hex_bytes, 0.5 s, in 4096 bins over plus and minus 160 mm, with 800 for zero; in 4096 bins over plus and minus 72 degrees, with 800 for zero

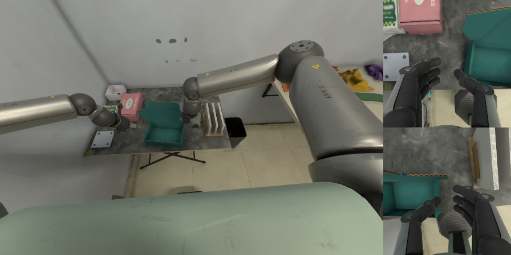R -6 588 417, -4 95 31, 100 5 -3, 24, tips 0 -22 145, 23 21 147, 0 20 146, -23 20 147. L -349 599 394, -5 91 41, 100 7 -4, 26, tips 0 23 145, 23 -20 146, 0 -21 146, -23 -21 147. Camera 752, 0 84 54, 100 0 0

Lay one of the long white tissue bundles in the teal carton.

98BAE56F38EC63E844CFD8008008008008008008008008008008008007FA7F57FE8027FE803CB0800800800800800800800800800800800800
